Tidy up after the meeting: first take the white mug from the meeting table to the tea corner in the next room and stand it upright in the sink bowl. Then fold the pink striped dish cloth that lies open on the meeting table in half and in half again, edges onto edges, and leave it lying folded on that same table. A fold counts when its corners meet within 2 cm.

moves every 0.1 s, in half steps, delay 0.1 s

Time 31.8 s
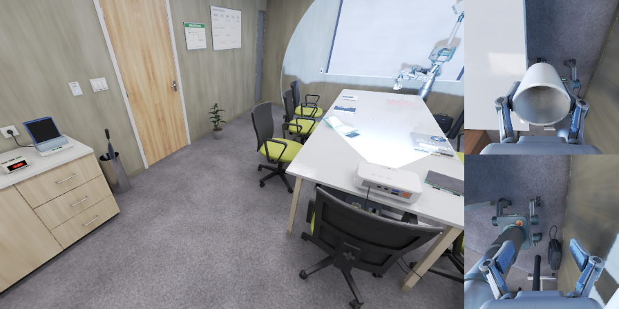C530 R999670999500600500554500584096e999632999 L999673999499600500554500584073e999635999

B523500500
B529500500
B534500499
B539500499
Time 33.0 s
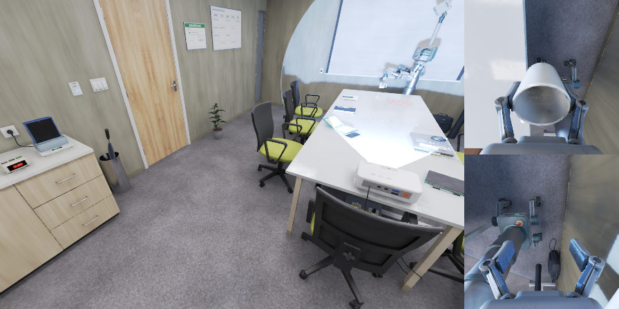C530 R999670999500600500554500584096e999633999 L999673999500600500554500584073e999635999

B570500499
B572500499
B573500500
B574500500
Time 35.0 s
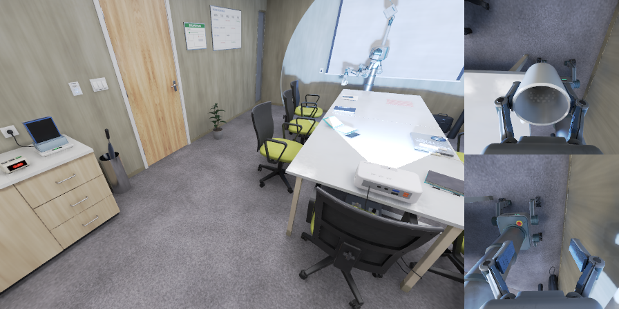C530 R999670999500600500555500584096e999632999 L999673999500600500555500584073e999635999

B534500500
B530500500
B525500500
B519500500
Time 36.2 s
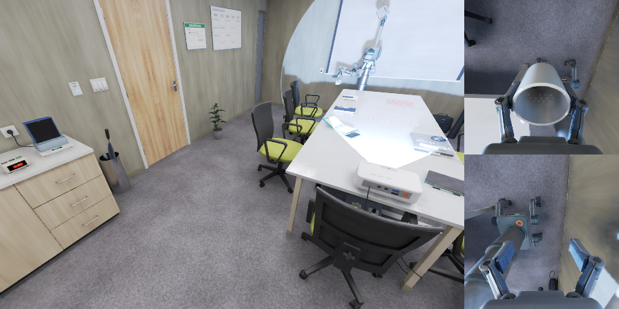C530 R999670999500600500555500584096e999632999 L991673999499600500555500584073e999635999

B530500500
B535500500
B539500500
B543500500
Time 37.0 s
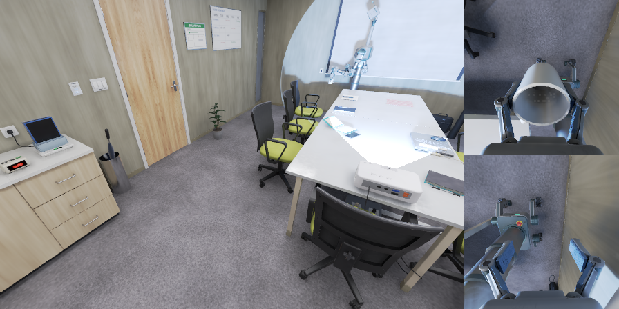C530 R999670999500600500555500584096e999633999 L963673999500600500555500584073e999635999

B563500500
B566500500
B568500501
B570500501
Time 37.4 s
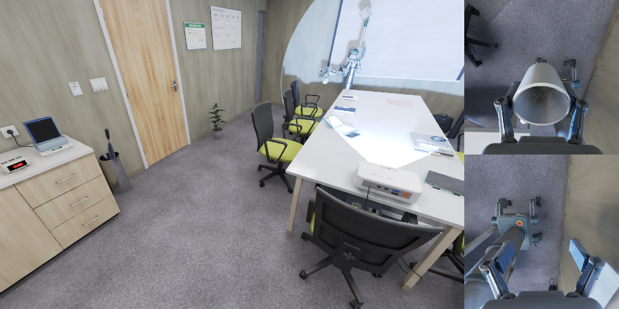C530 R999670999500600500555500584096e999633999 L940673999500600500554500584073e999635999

B572500500
B574500500
B575500500
B575500501
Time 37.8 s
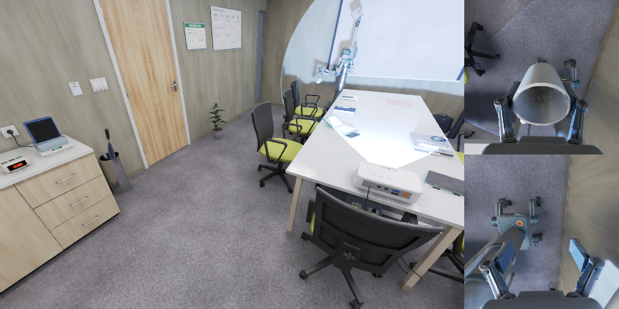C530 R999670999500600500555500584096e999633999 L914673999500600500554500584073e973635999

B575500501
B575500500
B575500500
B574500500
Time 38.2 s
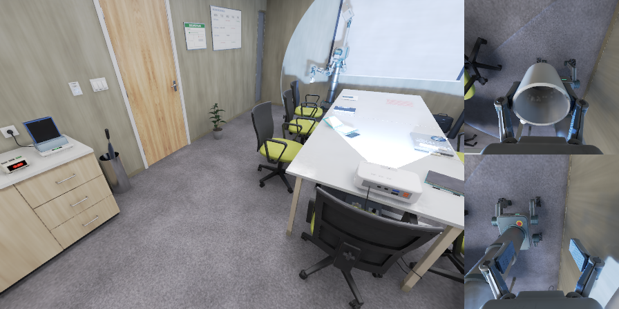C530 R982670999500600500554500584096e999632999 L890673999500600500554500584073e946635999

B573500501
B570500501
B568500500
B566500500
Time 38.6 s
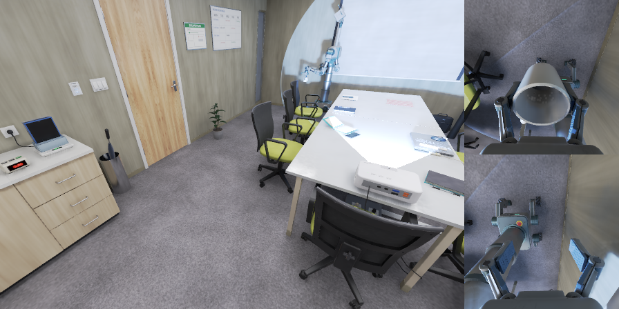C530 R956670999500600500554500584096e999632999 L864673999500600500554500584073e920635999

B564500500
B560500500
B556500500
B552500501
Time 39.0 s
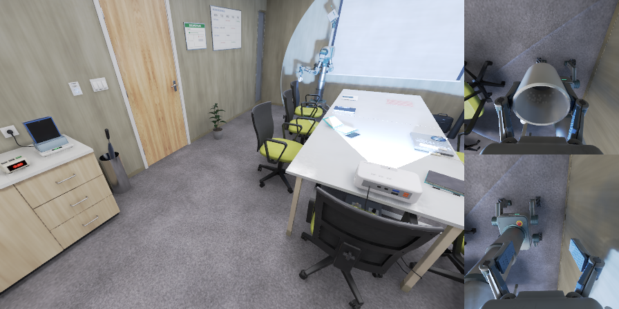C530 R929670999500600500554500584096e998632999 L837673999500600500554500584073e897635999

B549500501
B544500500
B540500500
B535500500
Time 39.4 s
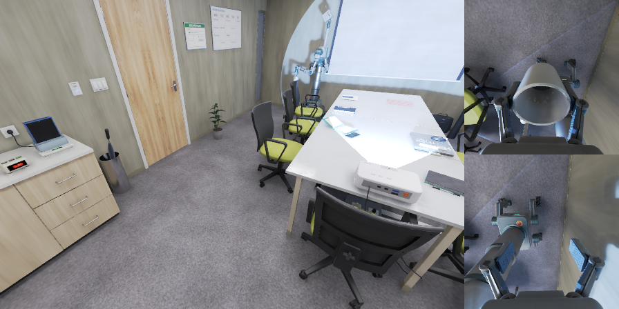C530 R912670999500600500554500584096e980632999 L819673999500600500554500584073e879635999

B530500500
B525500500
B519500500
B514500500
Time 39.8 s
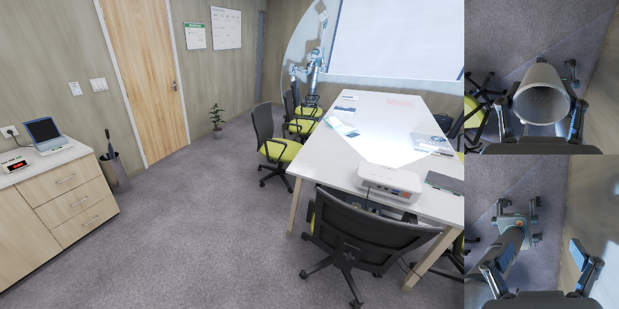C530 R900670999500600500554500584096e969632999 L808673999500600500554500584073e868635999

B509500500
hold
B503500503
B507500508
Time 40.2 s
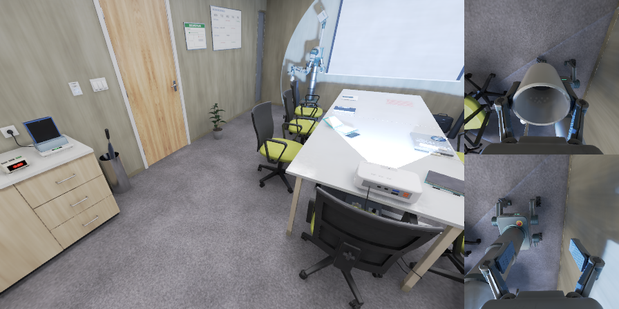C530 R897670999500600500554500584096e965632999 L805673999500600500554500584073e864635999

B513500514
B518500519
B524501524
B529501530
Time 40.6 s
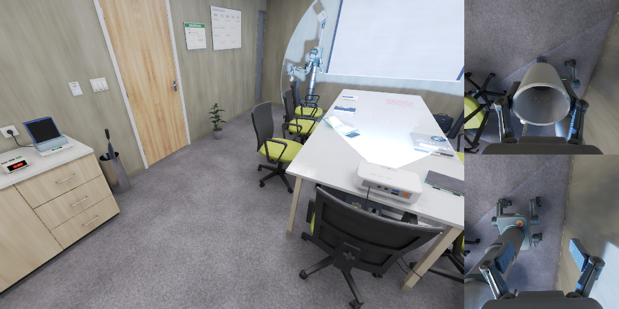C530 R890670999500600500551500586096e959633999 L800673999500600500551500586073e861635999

B534501535
B539501540
B544502545
B548502549
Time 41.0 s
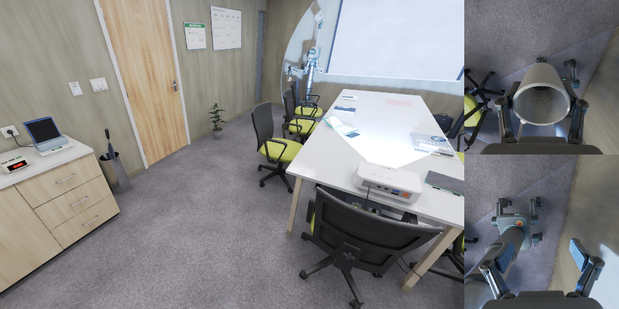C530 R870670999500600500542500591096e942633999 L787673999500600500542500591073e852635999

B552502554
B556503558
B560503561
B563504564
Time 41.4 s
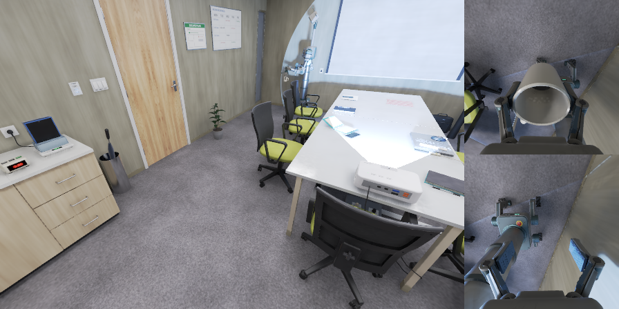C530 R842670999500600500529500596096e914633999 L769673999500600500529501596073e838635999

B566504568
B568504570
B571504572
B572505574
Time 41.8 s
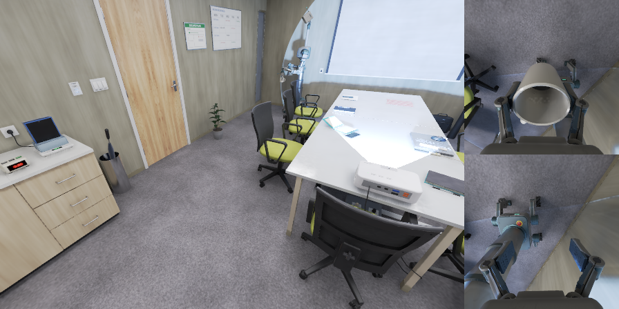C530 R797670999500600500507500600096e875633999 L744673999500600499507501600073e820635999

B573506576
B574506577
B576505578
B576505578
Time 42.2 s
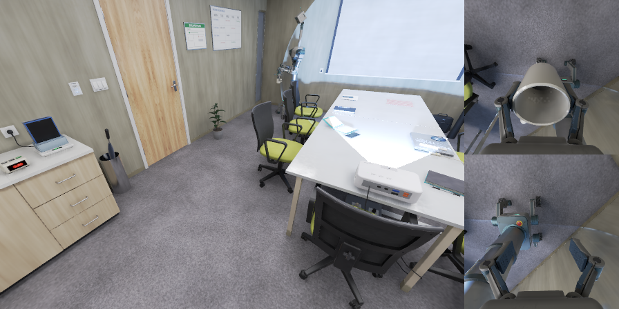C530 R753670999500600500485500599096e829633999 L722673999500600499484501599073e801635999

B575505577
B574505576
B573505576
B572505574
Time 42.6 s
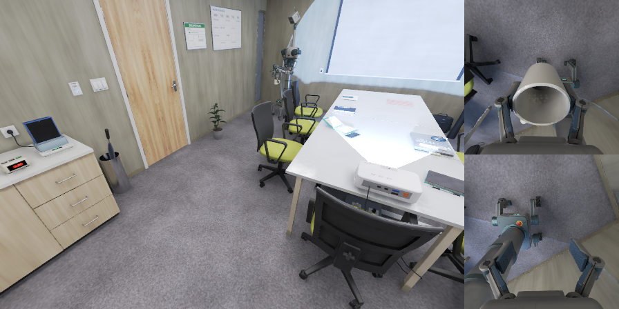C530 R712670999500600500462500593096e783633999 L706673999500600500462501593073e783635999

B570505572
B568504570
B565504568
B562504564
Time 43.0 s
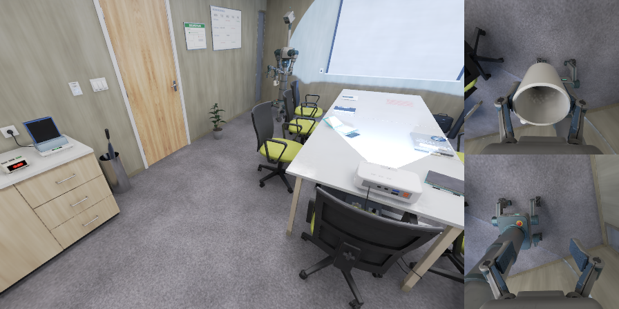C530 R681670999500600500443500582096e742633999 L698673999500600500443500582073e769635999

B559503561
B556502557
B552502554
B548503549
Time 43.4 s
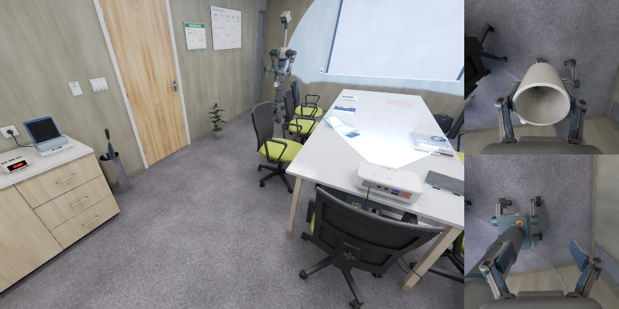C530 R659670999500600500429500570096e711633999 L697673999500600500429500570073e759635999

B543502544
B539501539
B533501535
B528501530
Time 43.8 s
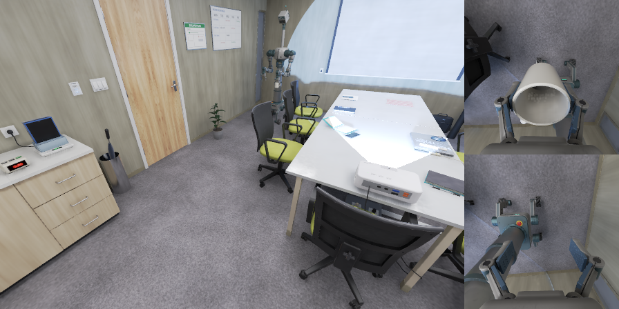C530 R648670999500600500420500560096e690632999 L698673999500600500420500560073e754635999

B523501524
B519500519
B513500513
B507500507
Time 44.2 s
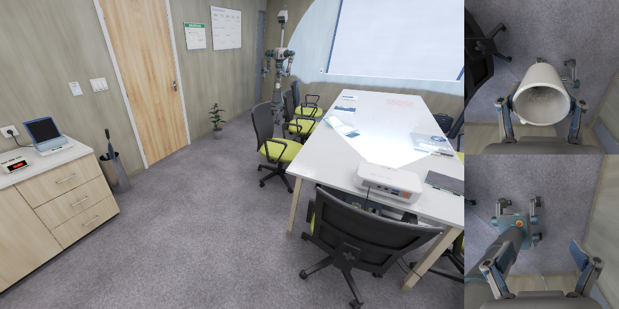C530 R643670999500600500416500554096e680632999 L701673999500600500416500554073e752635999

hold
hold
hold
hold
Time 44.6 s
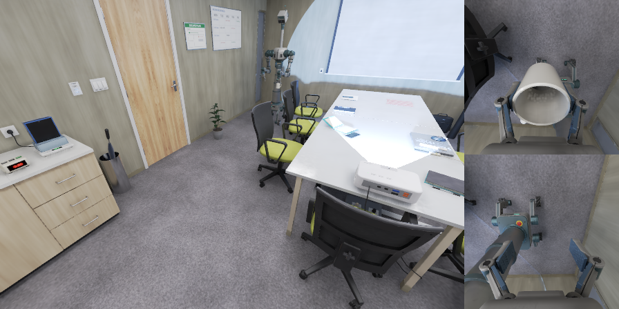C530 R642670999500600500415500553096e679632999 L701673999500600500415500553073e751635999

hold
B501500500
B503500500
B507500500
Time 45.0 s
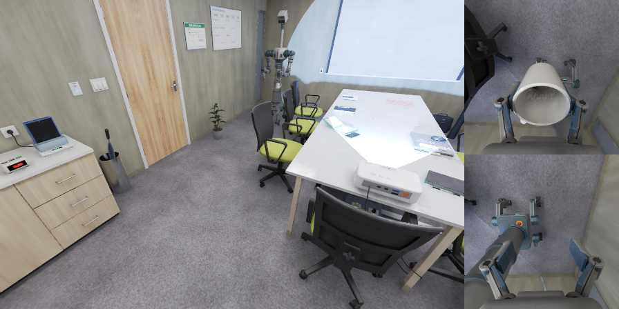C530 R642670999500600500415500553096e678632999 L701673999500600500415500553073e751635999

B511500500
B516501500
B520501500
B524501500
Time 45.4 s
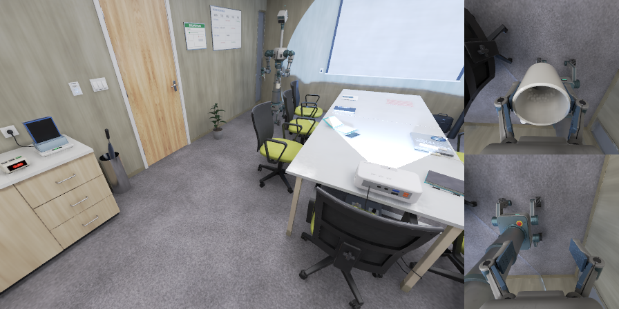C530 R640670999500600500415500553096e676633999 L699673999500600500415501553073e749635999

B527500500
B531501499
B535501499
B539501500
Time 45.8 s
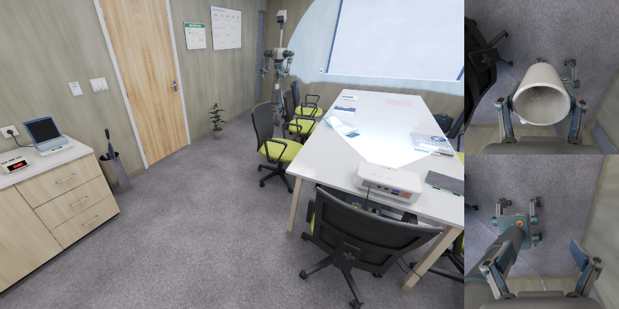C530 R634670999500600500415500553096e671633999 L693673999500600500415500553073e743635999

B542501500
B546501500
B549501499
B552502499
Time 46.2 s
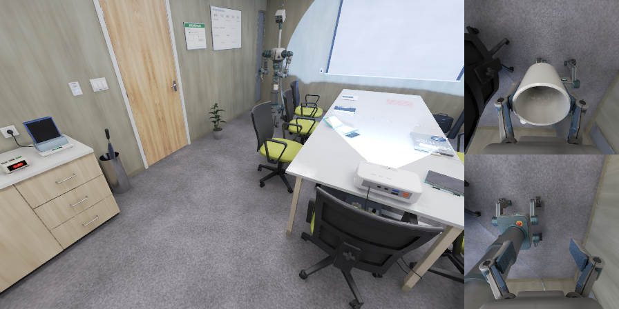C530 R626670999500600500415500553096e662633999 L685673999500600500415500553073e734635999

B555502500
B559502500
B561501500
B563502499
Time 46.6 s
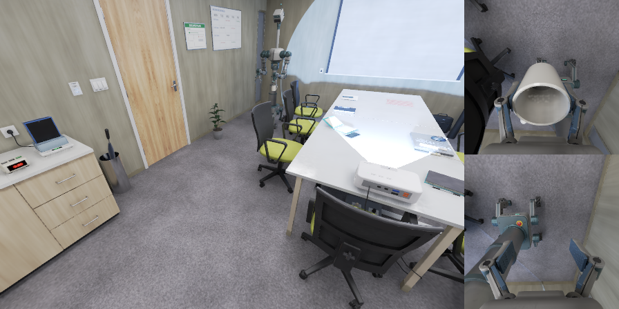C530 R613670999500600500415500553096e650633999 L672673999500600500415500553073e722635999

B565502499
B568502499
B569502500
B571502500
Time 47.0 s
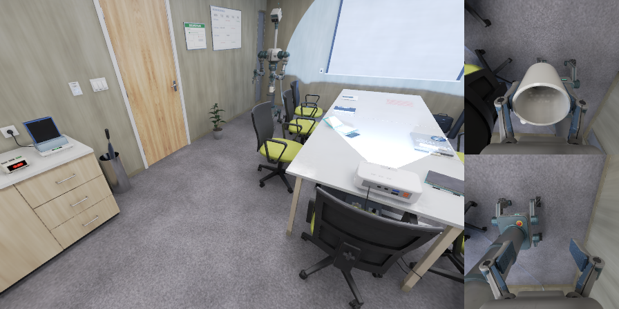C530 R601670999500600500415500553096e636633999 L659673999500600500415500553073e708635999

B573502499
B574502499
B575502499
B576502500
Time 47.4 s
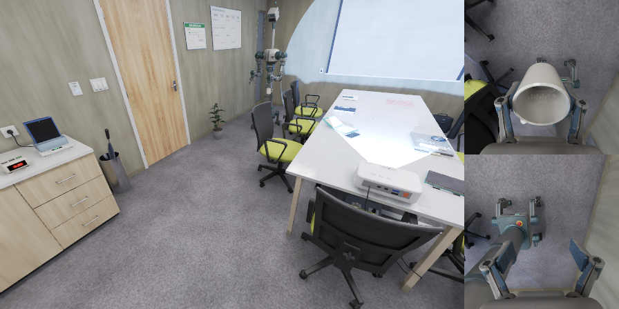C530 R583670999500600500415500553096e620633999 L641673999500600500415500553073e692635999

B576502500
B577502499
B577502499
B577502499
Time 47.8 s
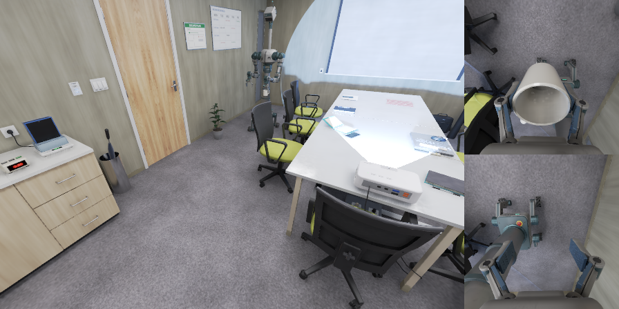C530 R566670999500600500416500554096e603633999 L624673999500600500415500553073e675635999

B576502499
B576502500
B575502500
B574502499
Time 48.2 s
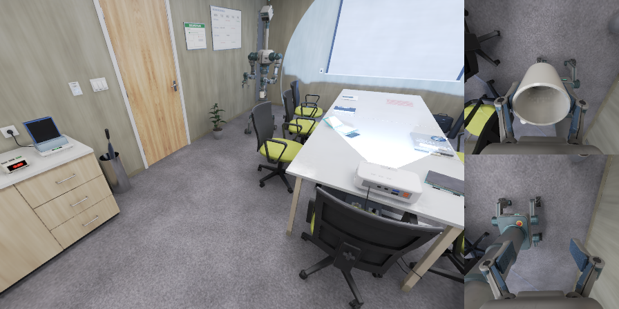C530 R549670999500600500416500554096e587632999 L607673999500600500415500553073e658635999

B573502499
B571502499
B569502500
B568502500
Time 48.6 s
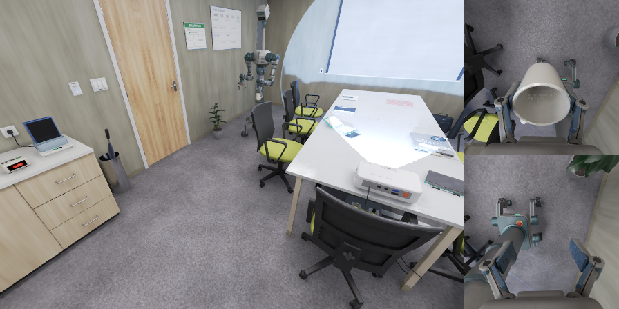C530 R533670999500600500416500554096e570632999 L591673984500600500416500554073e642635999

B566502499
B563502499
B561502500
B559502500
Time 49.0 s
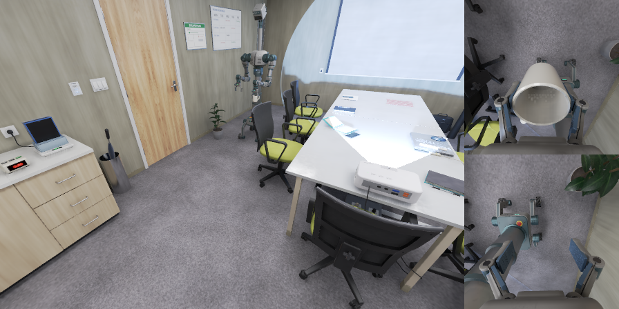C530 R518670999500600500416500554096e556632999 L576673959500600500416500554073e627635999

B556501499
B552501499
B549501500
B546502500
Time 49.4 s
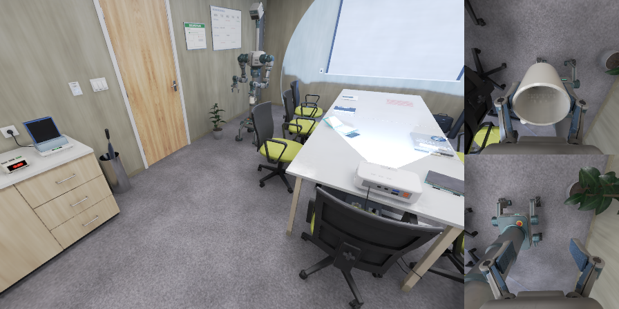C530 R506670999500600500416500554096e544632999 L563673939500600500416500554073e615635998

B543502500
B540501499
B535501499
B531501500
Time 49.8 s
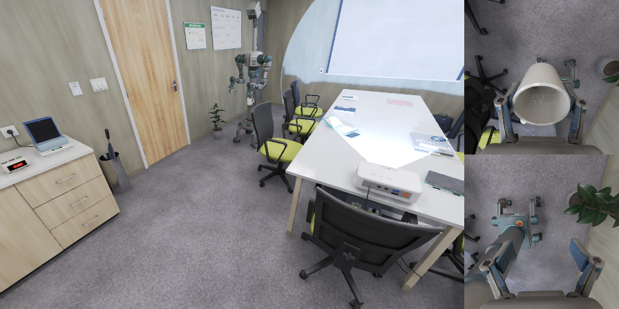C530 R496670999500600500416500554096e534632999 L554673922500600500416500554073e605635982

B528501500
B524500500
B520500500
B516500500
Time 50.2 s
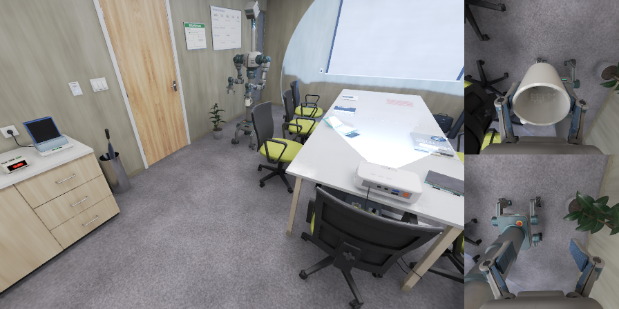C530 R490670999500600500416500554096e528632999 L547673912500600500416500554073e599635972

B512501500
B508501500
hold
B502500500
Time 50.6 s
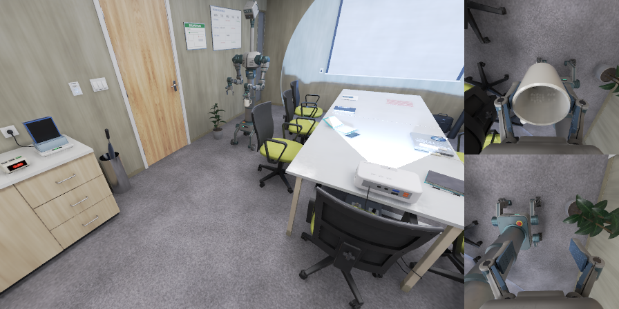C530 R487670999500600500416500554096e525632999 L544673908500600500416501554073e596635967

B504500500
B509500500
B513500500
B517500500
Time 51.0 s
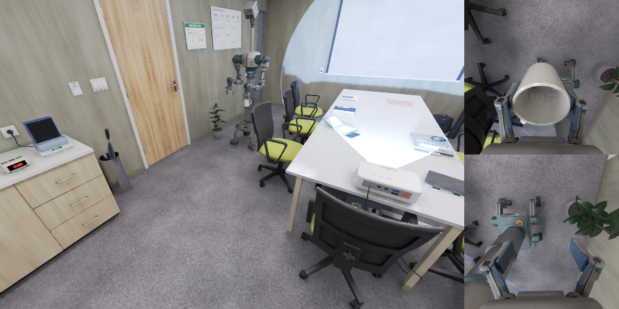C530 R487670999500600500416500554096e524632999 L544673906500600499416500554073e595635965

B521500500
B526501500
B530501500
B533501500
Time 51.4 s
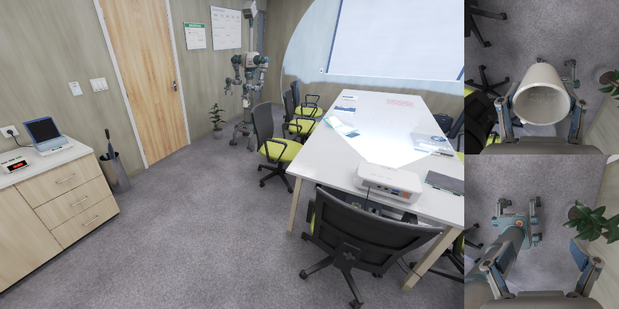C530 R482670992500600500416500554096e519633999 L540673900500600500416500554073e590635957

B537501500
B540501500
B544501499
B547501499
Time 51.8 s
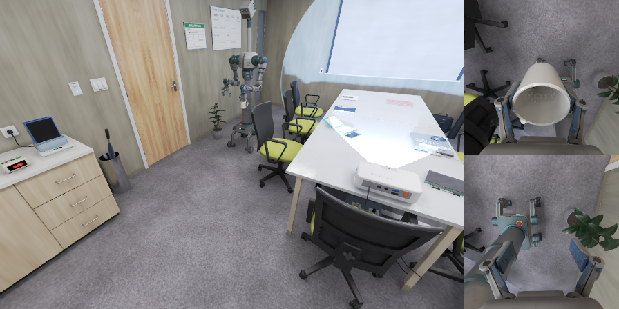C530 R475670979500600500416500554096e511633999 L532673887500600500416500554073e582635944

B551502500
B554502500
B557502500
B559501500
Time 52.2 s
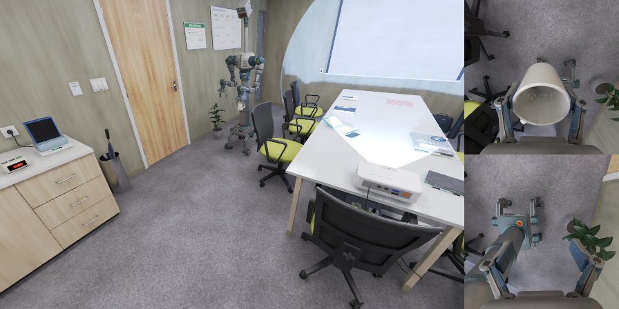C530 R464670961500600500416500554096e500633999 L521673869500600500416501554073e571635926

B561502500
B564502500
B567502500
B569502500
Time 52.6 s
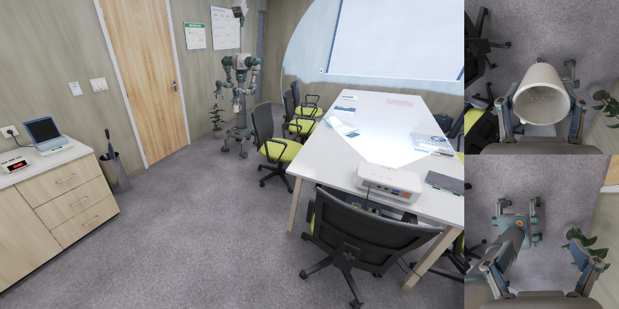C530 R449670936500600500416500554096e486633999 L506673844500600500416501554073e557635903

B570502500
B572502500
B573502499
B574502499
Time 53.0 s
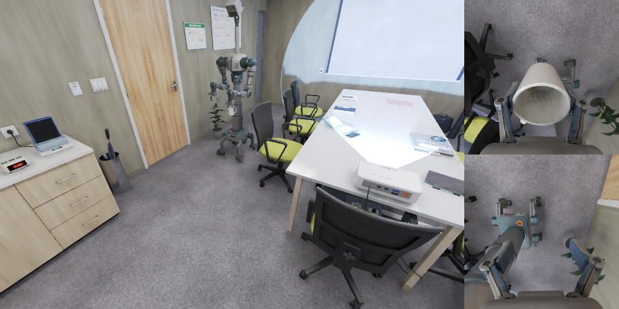C530 R433670910500600500416500554096e471633978 L490673818500600500416500554073e542635877

B575502500
B576502500
B576502500
B577502500
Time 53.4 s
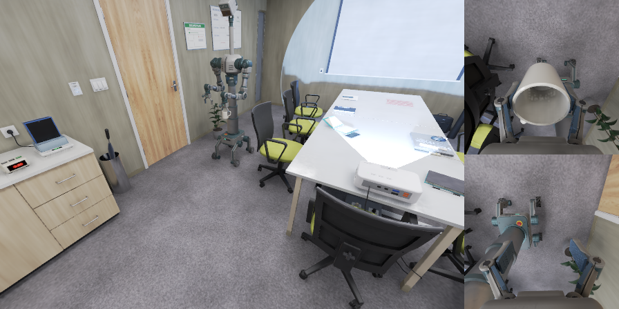C530 R416670883500600500416500555096e454632951 L473673790500600500416500554073e525635850

B577502500
B577502500
B576502500
B576502499
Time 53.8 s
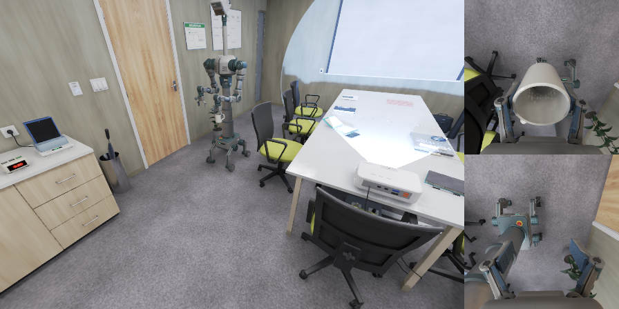C530 R401670858500600500416500555096e437632923 L458673766500600500416500554073e507635822

B575502499
B574502500
B572502500
B571502500
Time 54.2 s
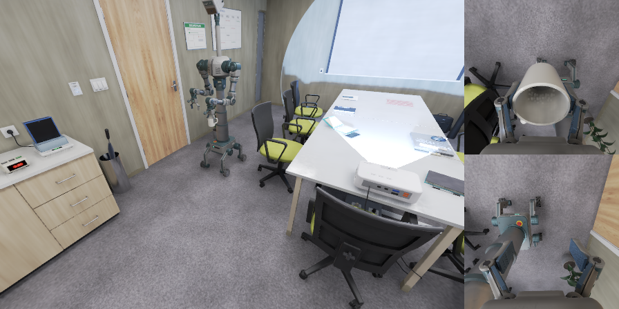C530 R382670827500600500416500555096e420632895 L439673735500600500416500554073e490635794

B569502500
B568502500
B565502500
B563502500
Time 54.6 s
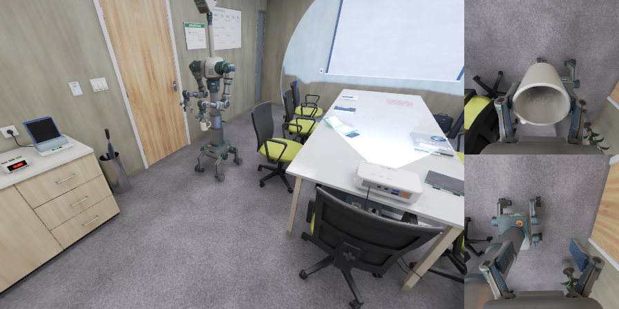C530 R366670801500600500416500555096e404632869 L423673709500600500416500554073e475635768

B560502500
B558501500
B555501500
B552501499
